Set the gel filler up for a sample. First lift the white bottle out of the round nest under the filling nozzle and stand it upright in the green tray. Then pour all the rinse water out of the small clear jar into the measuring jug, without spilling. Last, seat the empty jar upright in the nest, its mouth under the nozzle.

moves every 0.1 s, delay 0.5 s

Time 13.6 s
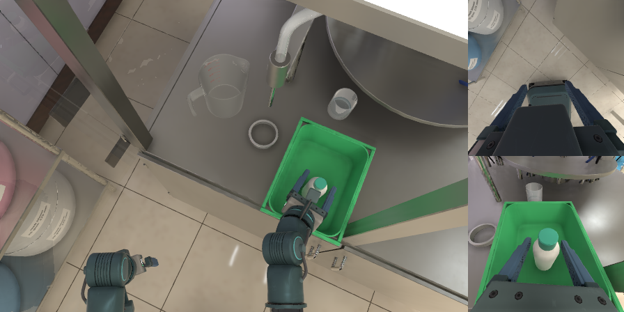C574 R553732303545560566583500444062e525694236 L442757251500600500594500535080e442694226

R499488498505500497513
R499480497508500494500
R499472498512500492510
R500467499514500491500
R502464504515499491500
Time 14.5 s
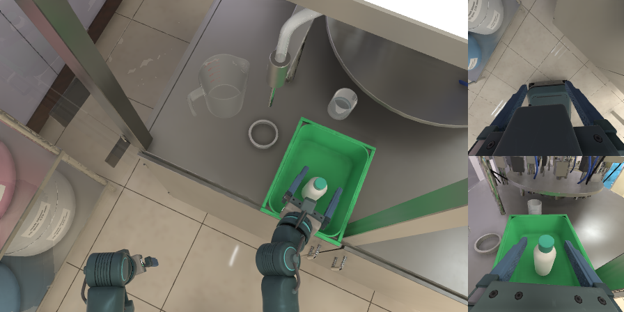C574 R553720302551542575583500444078e522694229 L442757251500600500594500535080e442694226

R516496548501495499500
R514505547497495501500
R513515544493495504500
R512524540489496506500
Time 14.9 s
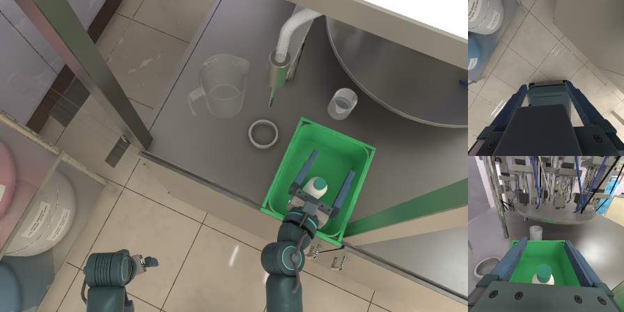C574 R558708313550522584586500449078e526694235 L442757251500600500594500535080e442694226

R510528533487497506500
R507527524487498506500
R504520515490499505500
R502513508493499503500
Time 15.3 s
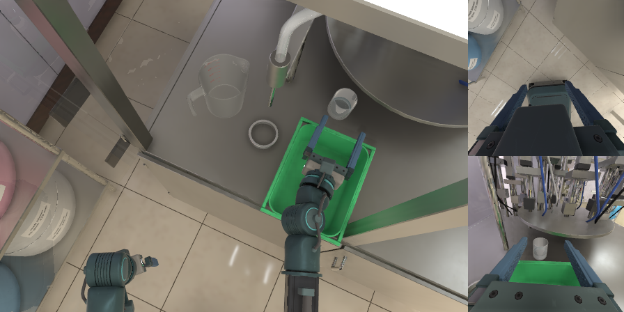C574 R565711334543526586590500456078e535694254 L442757251500600500594500535080e442694226

R501506502
R500501500499500501500
R500499499
hold
